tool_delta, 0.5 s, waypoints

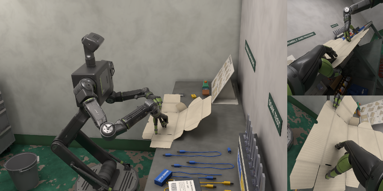R 36 969 1660, 7 99 -16, 47 11 87, 96, tips 15 -12 123, 24 106 124, 7 106 125, -10 40 66, -21 39 60. L 32 989 1987, 33 71 -63, -33 71 62, 45, tips 15 -17 124, 24 -77 125, 6 -77 125, -10 -40 66, -21 -39 59. Base. Camera 992, -3 40 92, 100 7 0

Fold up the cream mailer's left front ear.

R504499519509502499500t500500500i501500500m498510500r499500500l500500500 L506443472500500500499t500500500i500501500m500500500r500500500l500500500 B500500500
